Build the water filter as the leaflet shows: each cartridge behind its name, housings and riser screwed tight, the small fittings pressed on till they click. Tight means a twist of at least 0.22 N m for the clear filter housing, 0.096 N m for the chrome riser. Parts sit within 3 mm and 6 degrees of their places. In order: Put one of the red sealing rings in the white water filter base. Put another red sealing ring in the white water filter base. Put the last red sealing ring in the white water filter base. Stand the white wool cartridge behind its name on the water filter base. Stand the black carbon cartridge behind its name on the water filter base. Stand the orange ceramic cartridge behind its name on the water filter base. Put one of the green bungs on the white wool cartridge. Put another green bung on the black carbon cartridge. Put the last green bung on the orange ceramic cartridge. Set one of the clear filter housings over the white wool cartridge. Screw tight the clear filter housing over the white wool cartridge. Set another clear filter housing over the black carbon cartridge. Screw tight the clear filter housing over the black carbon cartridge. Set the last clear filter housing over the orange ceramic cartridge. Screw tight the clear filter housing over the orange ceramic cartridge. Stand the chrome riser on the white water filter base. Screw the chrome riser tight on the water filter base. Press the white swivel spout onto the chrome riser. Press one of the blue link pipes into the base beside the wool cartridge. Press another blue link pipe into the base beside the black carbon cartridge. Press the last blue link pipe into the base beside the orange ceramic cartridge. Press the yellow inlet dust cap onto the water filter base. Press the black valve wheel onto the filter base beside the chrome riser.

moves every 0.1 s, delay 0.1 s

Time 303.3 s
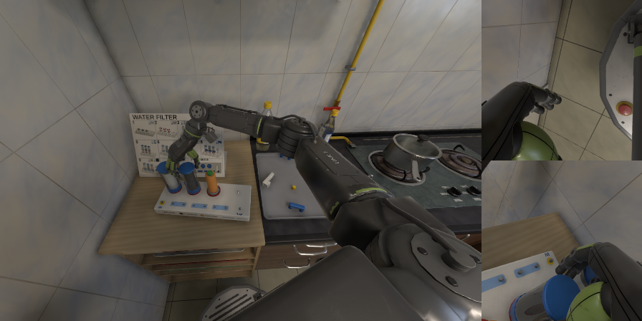C545 R451612350500600499414499449060t515510625i524584626m506584626r490540566l479540559e537565334 L439741204553561441570429489096t515512623i521394624m504394625r487393622l472396602e407622221 E475545

R500499500501503500500t500503500i499495500m500494500
R500499500501507500500
R500499500500514500500t500503500i500495500m500494500
R501499500500522500500t500499500i500495500
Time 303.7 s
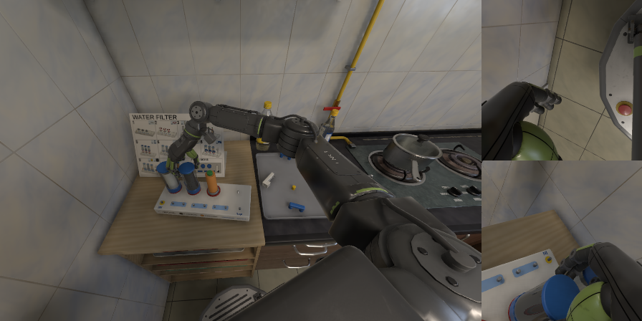C545 R451612350500600500412500453054t515511625i524580626m506580626r490540566l479540559e538565334 L439741204553561441570429489096t515512623i521394624m504394625r487393622l472396602e407622221 E475545

R501499500500531500500i500495500m500499500
R501499500501538500500t501501500i500499500m500498499
R501499500501540501500t501506499i500498499m500495498r500500499
R501499501501539501500t501511499i499495499m500493498r500500497l500500497
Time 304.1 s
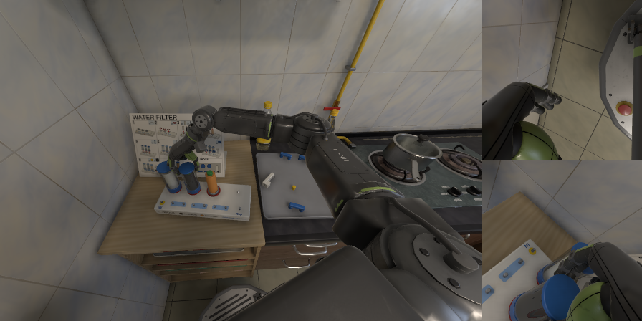C545 R450612350501600500400501494053t515511625i524577626m506579626r490540566l479540559e546563335 L439741204553561441570429489096t515512623i521394624m504394625r487393622l472396602e407622221 E475545

R501498501500539501500t501513499i499494499m500492498
R501498500500541500500t500511499r500500497
R501498500500542500500t500512498i499492499m499490498r500500497l501500498
R501498500501545500500r500500497l501501498
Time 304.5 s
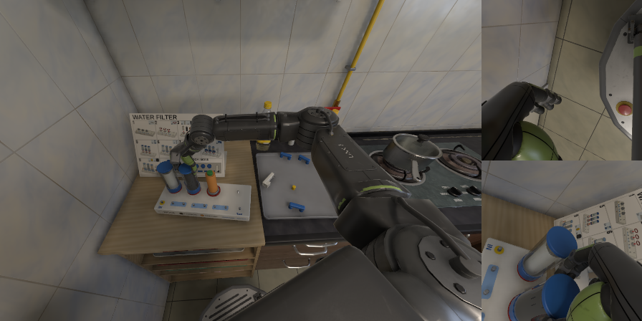C545 R450612350500600500414500551050t516513625i524577625m507578625r490540563l479540556e547559336 L439741204553561441570429489096t515512623i521394624m504394625r487393622l472396602e407622221 E475545

R501498500501550500500t500512499r500500497l500501498
R501498500501553500500
R502497500501554500500i499493499r500501497l500500498e455502491
R502497500501555500500
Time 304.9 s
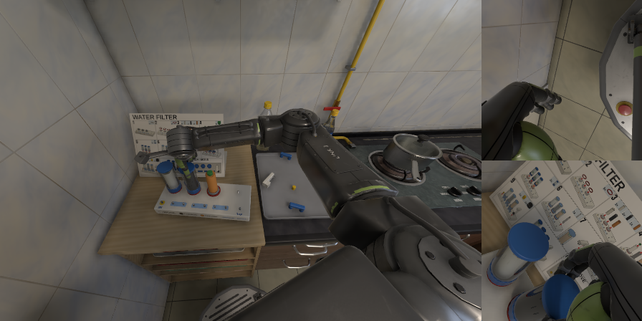C545 R450612351500600500478500598049t516513624i524576625m506577626r491540559l479541554e530560333 L439741204553561441570429489096t515512623i521394624m504394625r487393622l472396602e407622221 E475545

R502497500501554500500t499513498l500501498e452503484
R503497499501554500500m500492498r499501499e453492481
R503496500501554500500e454484479 Le500500500
R503495500502549500500e460490478
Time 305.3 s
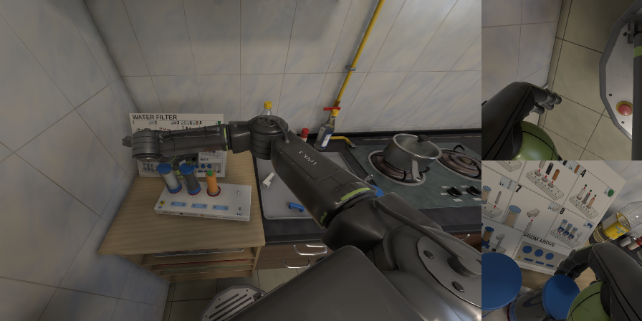C545 R451613351500600499547501588049t515513624i524576625m506577626r490541557l478541552e515560328 L439741204553561441570429489096t515512623i521394624m504394625r487393622l472396602e408622221 E475545

R503495499502539500500r500501499l500500499e468499480
R502495499501525501500e479499486
R502495499500511501500 Le499500501
hold
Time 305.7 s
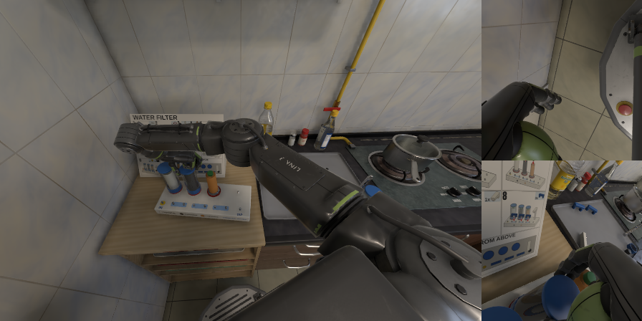C545 R451614351500600500588500547049t514512624i524576625m506577626r490542556l478542551e502559320 L439742204553561441570429489096t515512623i521394624m504394625r487393622l472396602e409623221 E475545

hold
hold
R502499499
hold
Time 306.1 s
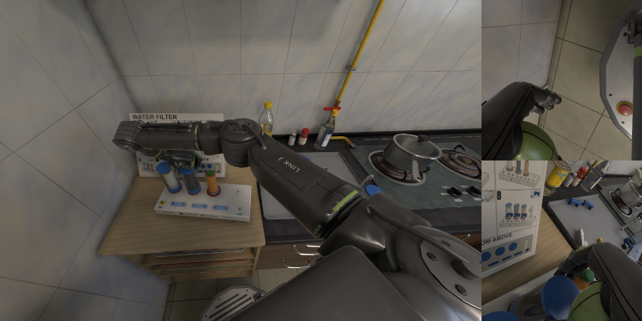C545 R451613351500600500588500547049t514512624i524575625m506577626r490542556l478542551e502558320 L439741204553561441570429489096t515512623i521394624m504394625r487393622l472396602e408622221 E475545

Rt502514499i499495500r500501500
hold
R501498499500498500500t501508500i500497500m500495499
R501497499500493500500t500501500i500499500m500499500r500499500
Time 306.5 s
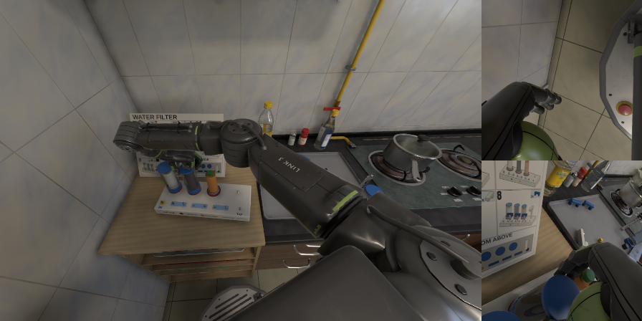C545 R451613351500600500588500547049t515512624i524576626m506577626r490543556l478542551e502558321 L439741204553561441570429489096t515512623i521394624m504394625r487393622l472396602e408622221 E475545

R501496499500484499500t499498500i500501500m500502500
R500497499500471499500t499496500i500503500m500504500
R500499499499460500500t499495500i500504500m500505500
R501500499499452500500t500497500e538488520
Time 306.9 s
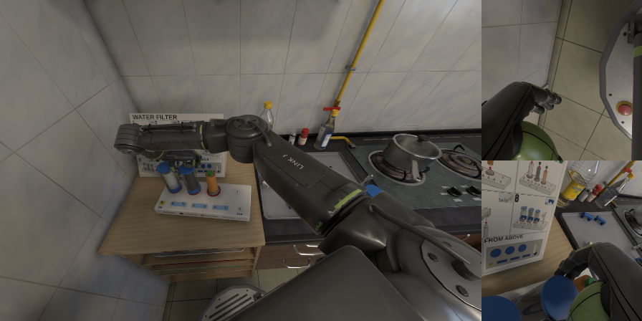C545 R451612351500600501569499573056t515509625i524579626m506581626r490542556l478542551e510556326 L439741204553561441570429489096t515512623i521394624m504394625r487393622l472396602e408622221 E475545

R502500499499447499500t500500499i500504500m500503500r500500502l500499501
R502500499499445499500t500502500r500499504l500499503
R501500498499445500500m500501499l501498504e548494515
R501500498499444500500m500500499r500499506l501499505
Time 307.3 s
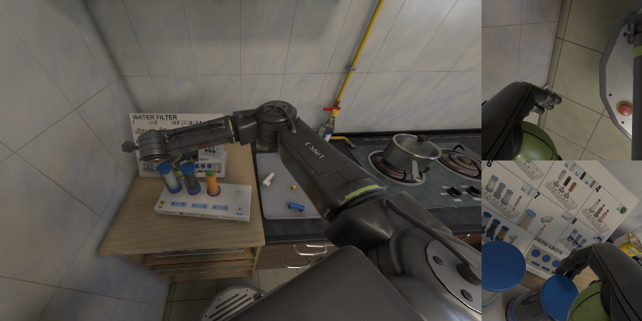C545 R450612351501600501497499600060t515508624i524583626m506584626r490541559l478540553e529552333 L439741204553561441570429489096t515512623i521394624m504394625r487393622l472396602e407622221 E475545

R501500498499445500500t500501500l500499503e545499508
R502500499498449500500r500500504l500500502
R502499499498452500500l500500502e528495502
R502499500499457501500r500500502
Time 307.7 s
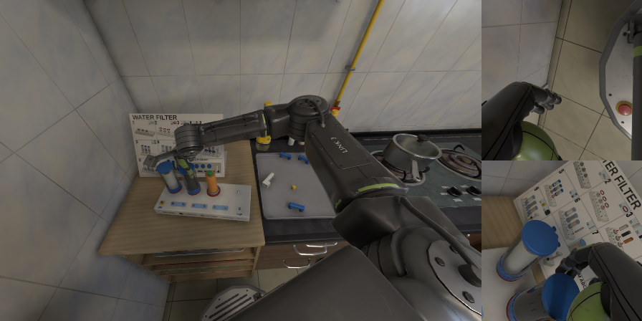C545 R450612350501600500433501574059t515509624i524583626m506584625r490540564l478539557e542552335 L439741204553561441570429489096t515512623i521394624m504394625r487393622l472396602e407622221 E475545

R501498500499463501500l500500502
R501499500499465501500l501500501
R500499500499465500500l501500501
R501499500499465500500
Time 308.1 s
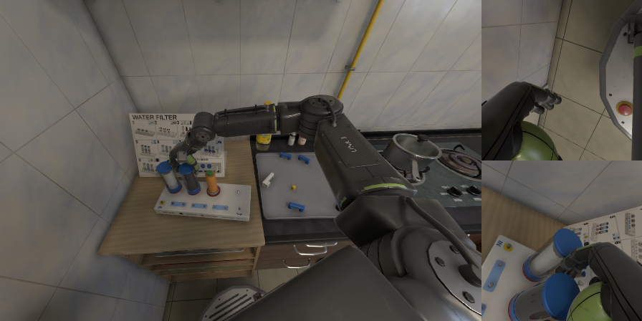C545 R451612350501600500402501518059t515510624i524583626m506584625r490540566l479539559e547554336 L439741204553561441570429489096t515512623i521394624m504394625r487393622l472396602e407622221 E475545

R500499498499464500500e488530498
R501500497500465500500
R501500498500468500500
R501498499500479501500
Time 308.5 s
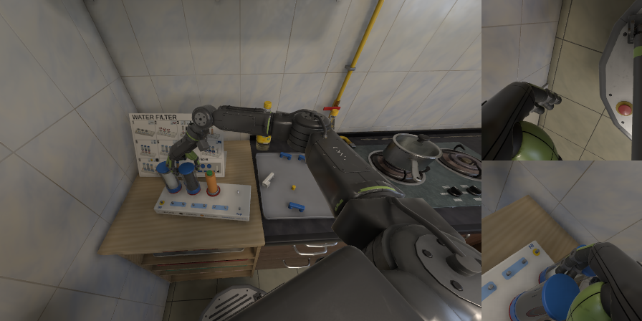C545 R451612350501600500406501467059t515510624i524583626m506584625r490540566l479539559e541563335 L439740204553561441570429489096t515512623i521394624m504394625r487393622l472396602e407622221 E475545

hold
R501499499500498500500
hold
hold
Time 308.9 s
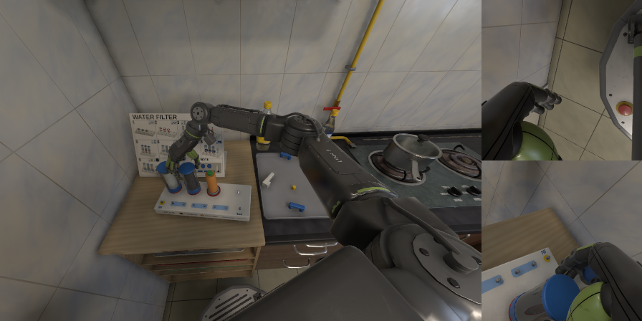C545 R451612350500600500411500455059t515510624i524583626m506584625r490540566l479539559e539564335 L439740204553561441570429489096t515512623i521394624m504394625r487393622l472396602e407622221 E475545

R501499500500504500500t500504500i500497499m500497500
R500499500500508500500t500505500i500496499m500495500
R501499500501514500500t500505500i500495500
R501499500501522500500t501500500i500495500m500495500
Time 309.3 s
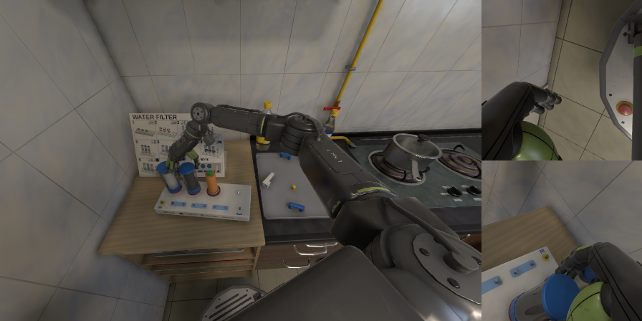C545 R451612350500600500407500462054t514512624i524580625m506580625r490540566l479539559e541563335 L439740204553561441570429489096t515512623i521394624m504394625r487393622l472396602e407622221 E475545

R500499499500530500500t501499500i500500501m500495500
R500499500500536500500t501506500i499498500m500498500e514483502
R501499500501538500500t502518498i499494499m500495499r500500497l500500498
R501499499501539501500t502527495i499488498m500491497e506489500
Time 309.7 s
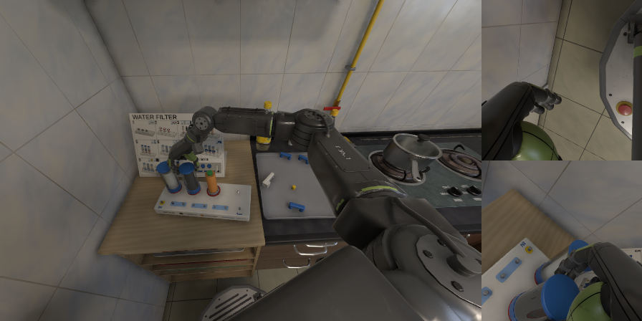C545 R450612350501600500400501507052t514512624i524578626m506579625r490540566l479539559e547557336 L439740204553561441570429489096t515512623i521394624m504394625r487393622l472396602e407622221 E475545

R500499500500539501500t502527495i499488498m500489497r500500497l501500497
R500499500500541501500t502527495i499485498m499486497r500500497
R500498500501544500500l501500498
R499498501501548500500r500500497l500500498
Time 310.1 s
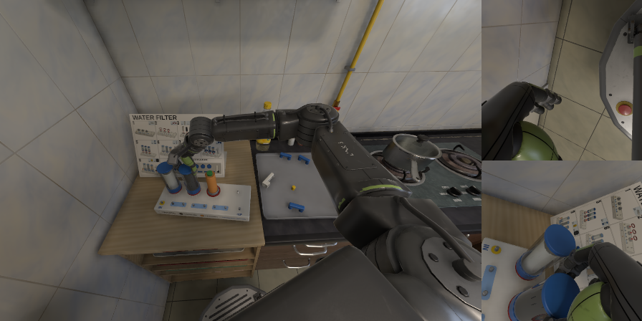C545 R450612350500600500421500562049t514515624i524578625m506579625r490540562l479539556e544556336 L439741204553561441570429489096t515512623i521394624m504394625r487393622l472396602e407622221 E475545

R500498501501552500500m500486496l500500498e462498496
R500498501501555501500t503528494r500500497l500500498
R500498501502556500500e453502489
R501497501501556500500i498487497r499501498l500501498
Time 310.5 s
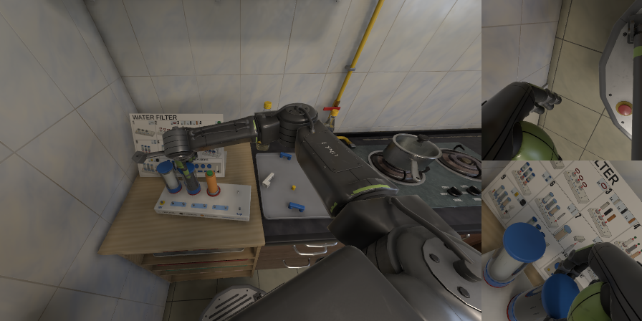C545 R450612351500600500486500599049t513514624i524577626m507578625r491540559l479539553e527557333 L439741205553561441570429489096t515512623i521394624m504394625r487393622l472396602e407622221 E475545

R501497501501555500500e452504482
R502497501501552500500e454494480
R502496501502543500500t505528494r500501499l500501499
R502496500502530500500e475497486
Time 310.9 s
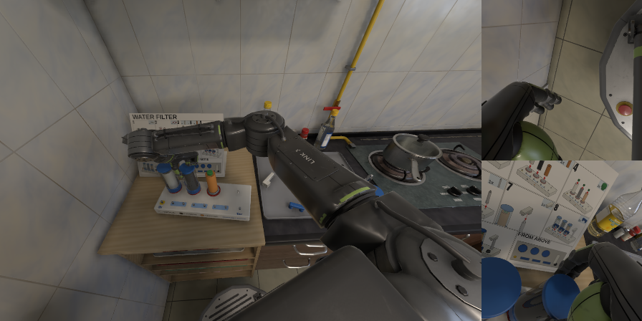C545 R451613351500600499559500580049t512514624i524576625m507578625r490541557l479540552e509557326 L439741204553561441570429489096t515512623i521394624m504394625r487393622l472396602e408622221 E475545

R502496500501515500500
Rt506528494i499487498r500501499
R502496500500501500500
hold
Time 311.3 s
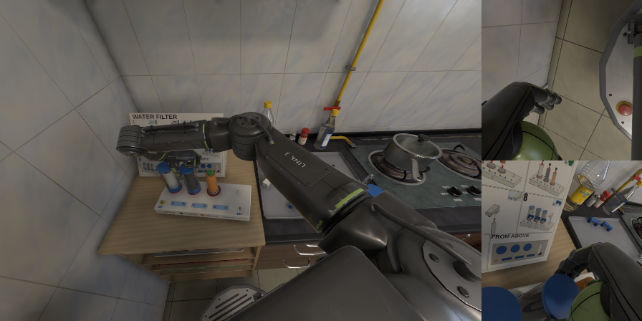C545 R451613351500600500574500567049t513514624i524577626m507578625r490542556l478541551e506556324 L439740204553561441570429489096t515512623i521394624m504394625r487393622l472396602e407622221 E475545

R501499500
hold
hold
hold
